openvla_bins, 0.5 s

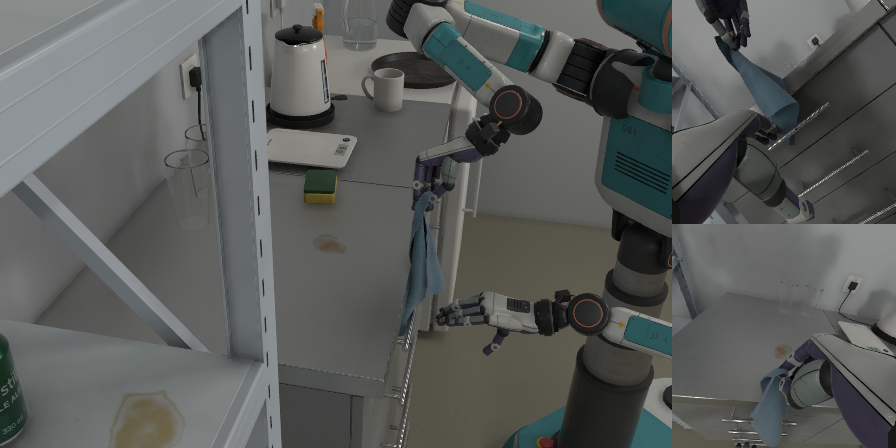R 159 -32 1282, -23 96 15, -86 -27 44, 0, tips 15 55 115, 23 64 123, 4 48 119, -13 51 120, -27 54 107. L 242 198 1361, -60 59 53, 77 62 18, 93, tips 15 10 122, 21 -103 119, 4 -106 123, -13 -106 119, -28 -102 98. Camera 1635, 1 -85 -52

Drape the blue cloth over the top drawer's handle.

128 128 128 128 128 128 0 128 128 128 128 128 128 128 128 128 128 128 128 128 128 128 128 128 128 128 128 128 255 128 128 128 128 128 128 128 128 128 128 128 128 128 128 128
